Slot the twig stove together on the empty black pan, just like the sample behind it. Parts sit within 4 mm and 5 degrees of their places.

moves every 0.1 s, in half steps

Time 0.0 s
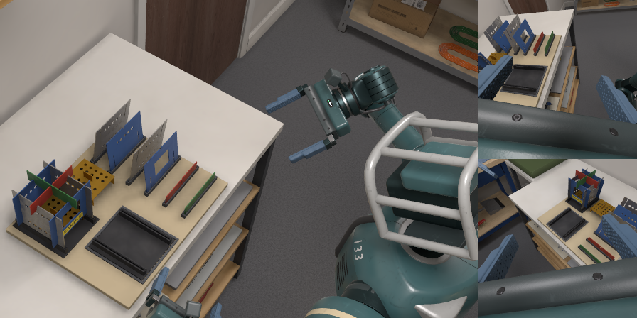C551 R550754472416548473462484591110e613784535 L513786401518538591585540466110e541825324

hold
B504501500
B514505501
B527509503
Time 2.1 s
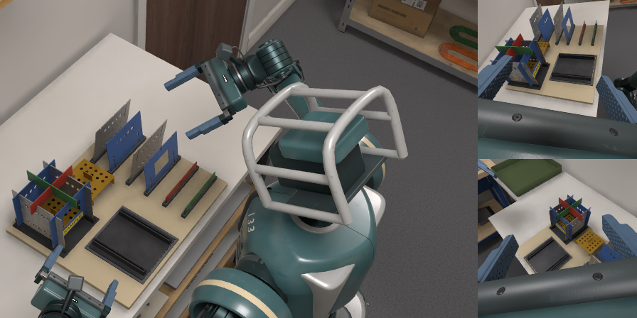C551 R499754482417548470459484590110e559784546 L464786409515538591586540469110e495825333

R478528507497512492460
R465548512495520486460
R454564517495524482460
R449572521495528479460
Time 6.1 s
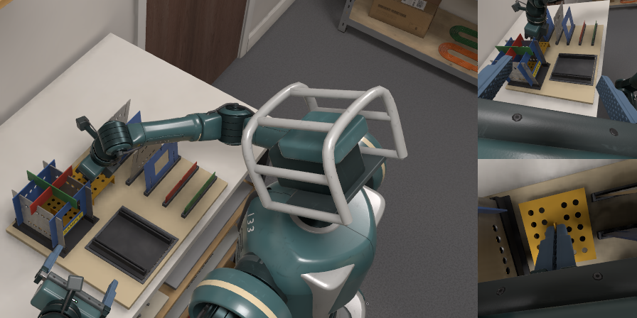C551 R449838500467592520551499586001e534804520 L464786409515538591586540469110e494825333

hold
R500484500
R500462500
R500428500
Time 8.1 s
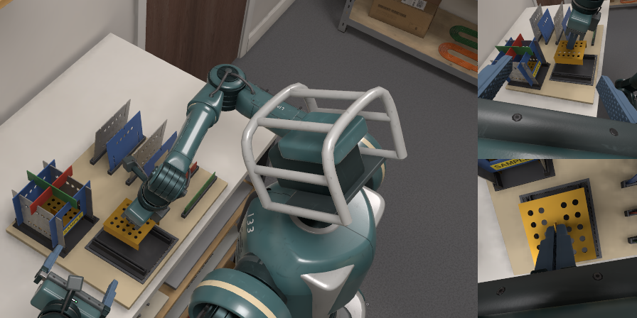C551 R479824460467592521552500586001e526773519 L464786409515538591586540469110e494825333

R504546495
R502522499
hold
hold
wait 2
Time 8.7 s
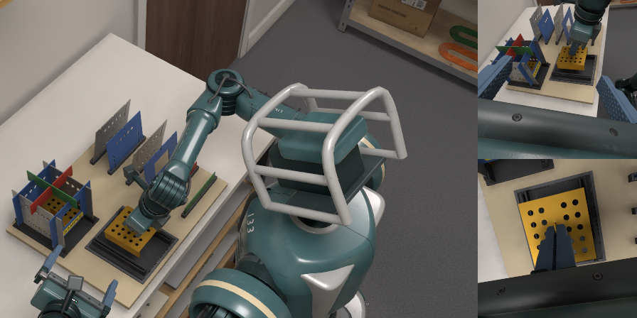C551 R480828460466592520551500586001e526777519 L464786409515538591586540469110e494825333

R498508501500502500500
R497516502
R498520501
R500522500
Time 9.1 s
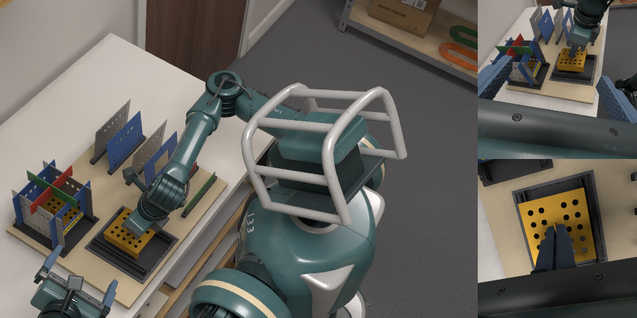C551 R479831460467592520552500585001e526778519 L464786409515538591586540469110e494825333

R500528500
R500530500
R500526500
R500516500
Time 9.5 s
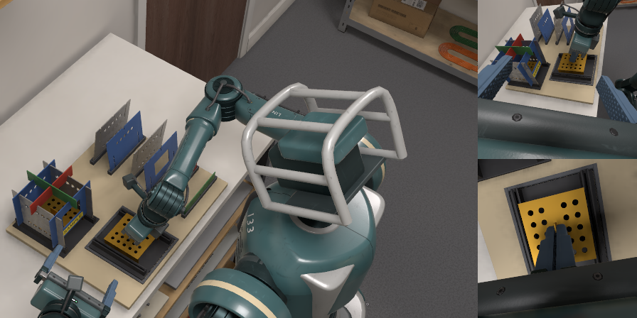C551 R479837460467592521552500585001e526782519 L464786409515538591586540469110e494825333

R500506500
hold
hold
R500502500500500500519
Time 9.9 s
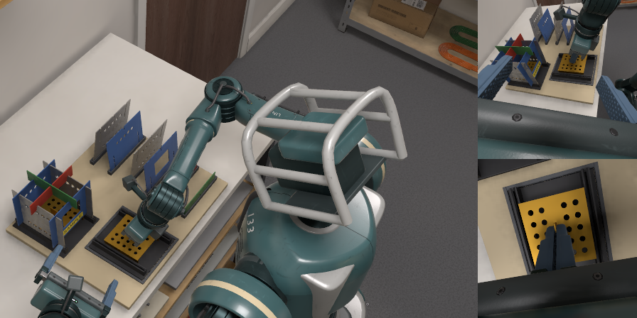C551 R479838460467592521552500585001e526782519 L464786409515538591586540469110e494825333

hold
hold
hold
R501500502
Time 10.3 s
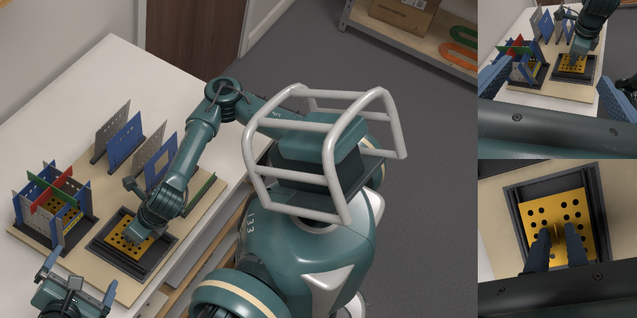C551 R479838460467592521552500585020e526782519 L464786409515538591586540469110e494825333

hold
R500492500
R500474500
R500458507500494500500
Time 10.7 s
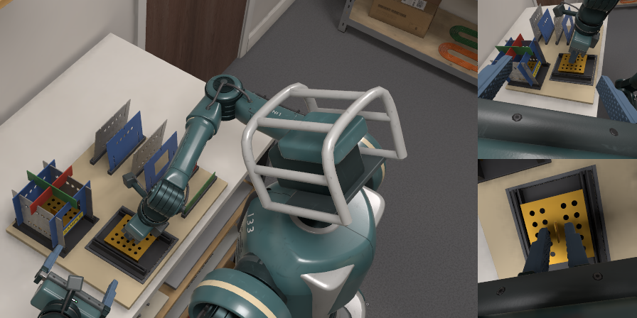C551 R479834461467592520552500586020e526781519 L464786409515538591586540469110e494825333

R501446519502484499500
R503450532503474501500
R504466541503466501500
R503478544502464499500
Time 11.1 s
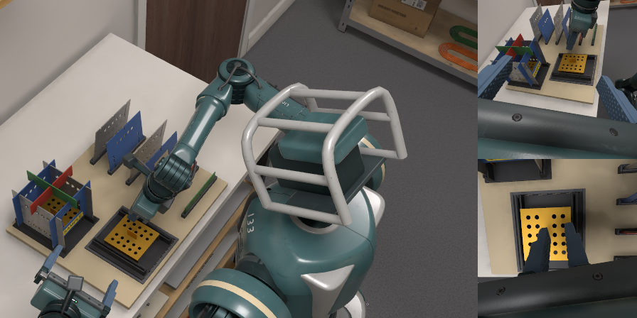C551 R480825468463592515532498595020e531775527 L464786409515538591586540469110e494825333

R503480544502464499500
R503480544503462501500
R506480544503462501500
R506482544504462499500e551482540
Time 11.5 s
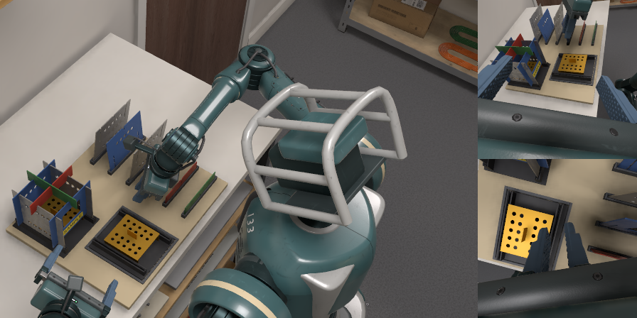C551 R481820478460592506504496600020e542772537 L464786409515538591586540469110e494825333

R503482544504462499500
R503480544503462501500
R505480543503462501500
R506482544503462501500
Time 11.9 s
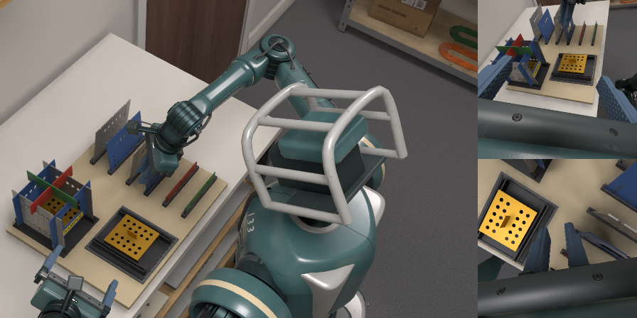C551 R482816488460592497475493597020e553770544 L464786409515538591586540469110e494825333

R504480545503462498500
R506480544503464498500
R506482544503464501500
R506482544503462501500
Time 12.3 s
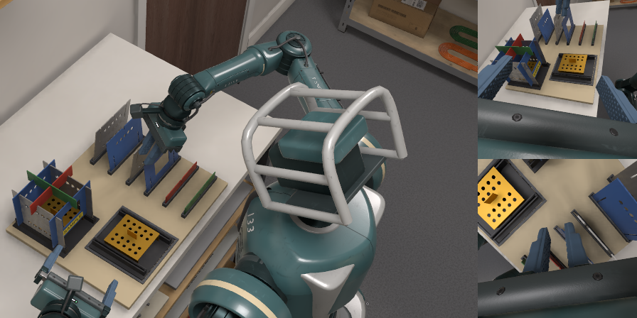C551 R483812498463592488449491586020e563770549 L464786409515538591586540469110e494825333

R506482544503462501500
R506480544503462501500
R506480544504462499500
R506486544504462499500
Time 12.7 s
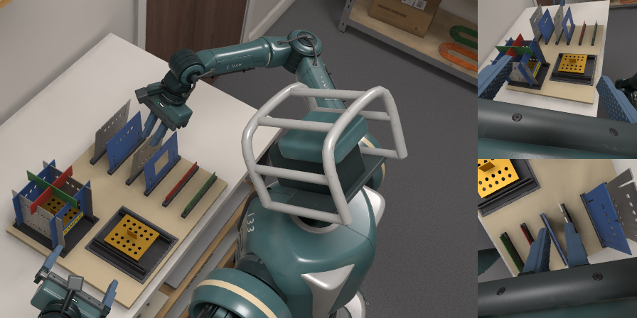C551 R485807508468593480427489567020e569770551 L464786409515538591586540469110e494825333

R506492544503462501500
R504506538503468501500
R500522524503482501500
R498524511502492499500
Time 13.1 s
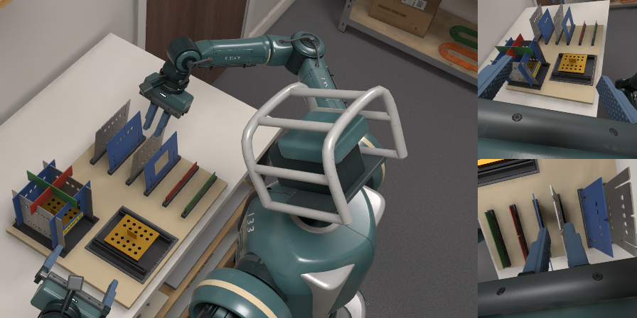C551 R485810515472593476415488552020e571771551 L464786409515538591586540469110e494825333

R499514503
R500504500
hold
hold
R499510503
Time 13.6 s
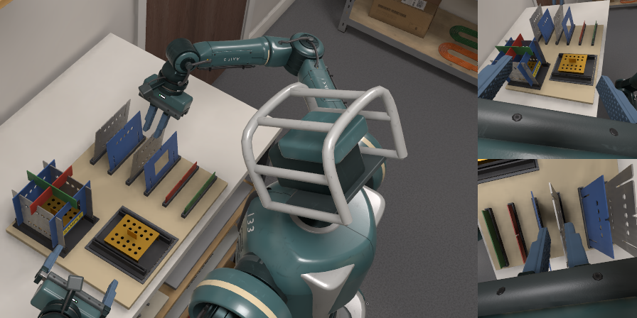C551 R485811515473593476415488551020e571772551 L464786409515538591586540469110e494825333

R498522504501500502500
R496536505e500506500
R495542503
R497536502
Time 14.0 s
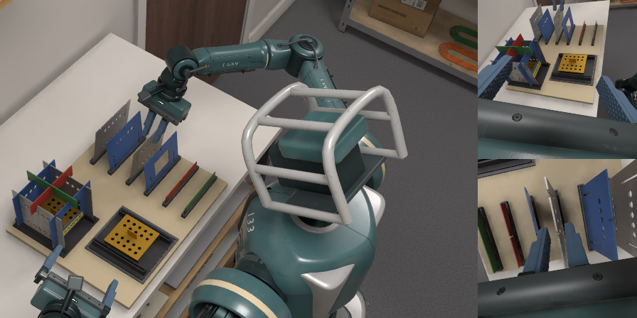C551 R484818516472593476415488551020e571774551 L464786409515538591586540469110e494824333

R498526501
R498512501
hold
hold
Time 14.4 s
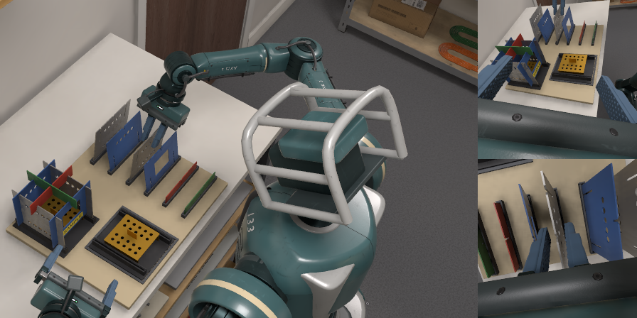C551 R484821516472593476415488551020e571775551 L464786409515538591586540469110e494825333

R500500500500500500480
hold
hold
hold
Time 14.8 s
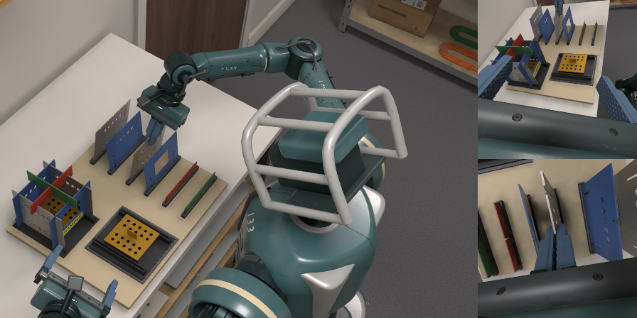C551 R484821516472593476415488551002e571775551 L464786409515538591586540469110e494825333

hold
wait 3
R502484499
R504464499
R508432497
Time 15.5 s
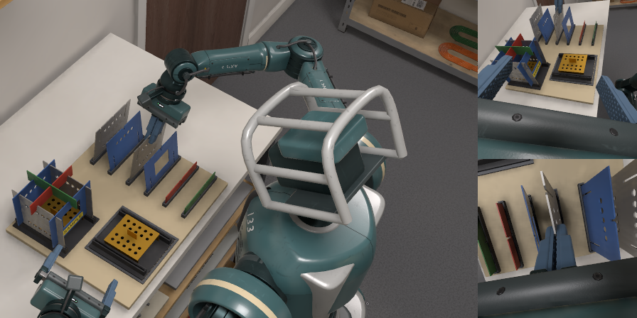C551 R484818516472593476415488551002e571774551 L464786409515538591586540469110e494825333

R508410494
R508398490500504500500
R508400483500508500500
R503416469498518501500
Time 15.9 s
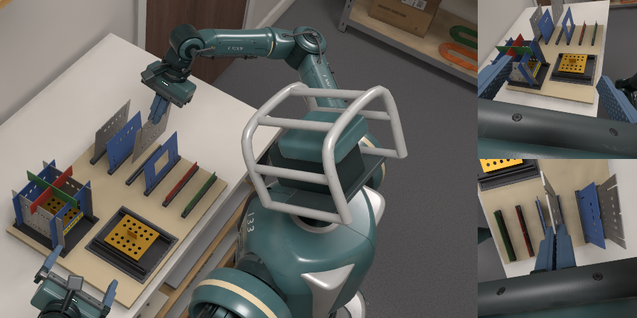C551 R486797514472593477417488554002e571766551 L464786409515538591586540469110e494825333

R496438455497528499500
R491466448497534499500e478466489
R489488445497536499500
R488504447497536499500
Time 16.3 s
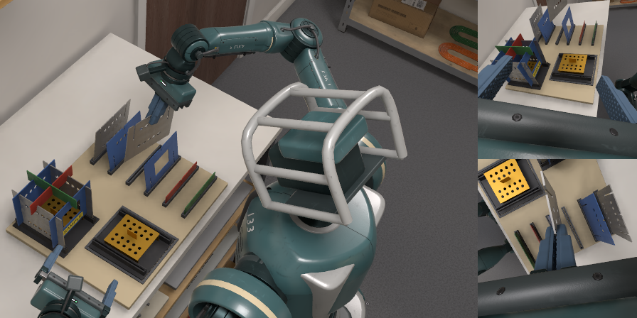C551 R485788502467593483432489573002e566759548 L464786409515538591586540469110e494825333

R488512450497536499500
R487514449496536501500
R487516449496536501500
R487518449497536499500
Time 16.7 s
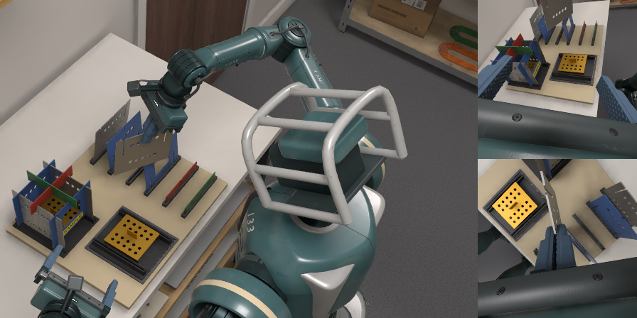C551 R482791491463592490455491589002e558757545 L464786409515538591586540469110e494825333

R487516449497536499500
R488516450497536499500
R489516449496536498500
R489518449496538498500
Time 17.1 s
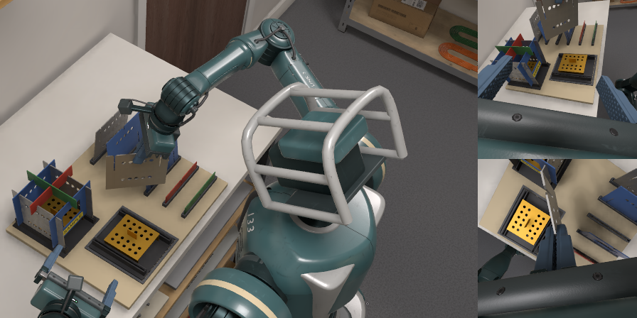C551 R479795480462592499481493598002e548754538 L464786409515538591586540469110e494825333

R488518450497538499500
R488516450497536499500
R489516449497536499500
R488516447496536501500
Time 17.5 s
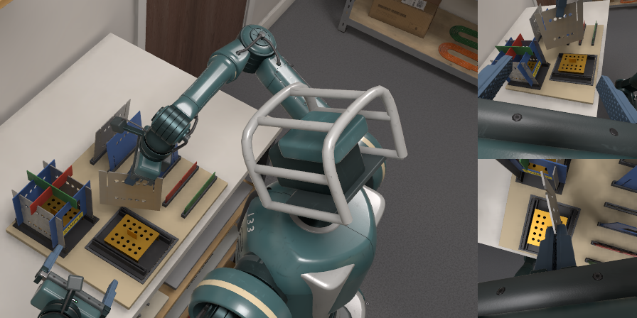C551 R476799468463593507509496600002e537752529 L464786409515538591586540469110e494825333

R488516447496536501500
R489518449497536499500
R489518449497536499500
R489526449497536499500
